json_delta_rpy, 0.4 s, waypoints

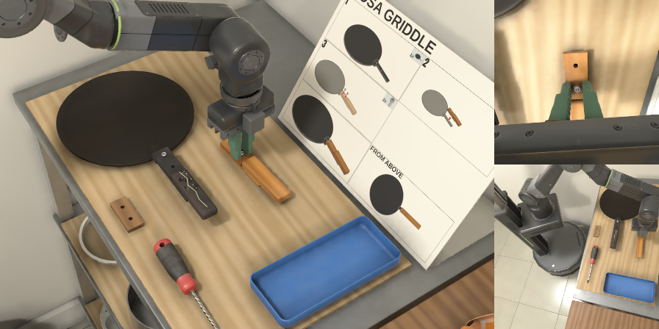R 578 -391 35, 0 0 -100, 93 -36 0, 15. Camera -215 -880 996, 58 35 -73, 52 -86 0

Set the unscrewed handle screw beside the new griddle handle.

{"arm": {"position": {"x": -1.0, "y": 0.3, "z": 16.8}}}
